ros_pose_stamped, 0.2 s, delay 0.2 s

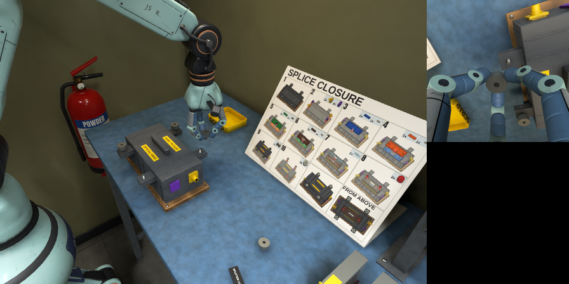R 457 -77 149, 0 0 -100, -70 72 1, 20, tips 0 -19 147, 16 8 146, -15 9 146. Base. Camera 121 -600 581, 46 66 -60, 81 -59 -2
pose: {position: {x: 0.4574, y: -0.0768, z: 0.1490}, orientation: {x: 0.375, y: -0.927, z: -0.003, w: 0.001}}
gripper: {position: 0.0202}
thumb: {thumb_x: 0.0000, thumb_y: -0.0191, thumb_z: 0.1472}
index: {index_x: 0.0159, index_y: 0.0081, index_z: 0.1462}
middle: {middle_x: -0.0151, middle_y: 0.0087, middle_z: 0.1461}
base: {forward: 0.0000, left: 0.0000, turn_left: 0.000}

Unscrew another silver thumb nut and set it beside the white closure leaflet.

pose: {position: {x: 0.5215, y: -0.0837, z: 0.0996}, orientation: {x: -0.056, y: -0.998, z: -0.003, w: 0.001}}
gripper: {position: 0.0051}
thumb: {thumb_x: 0.0000, thumb_y: -0.0100, thumb_z: 0.1431}
index: {index_x: 0.0089, index_y: 0.0011, index_z: 0.1422}
middle: {middle_x: -0.0091, middle_y: 0.0026, middle_z: 0.1431}
base: {forward: -0.0001, left: -0.0001, turn_left: 0.000}
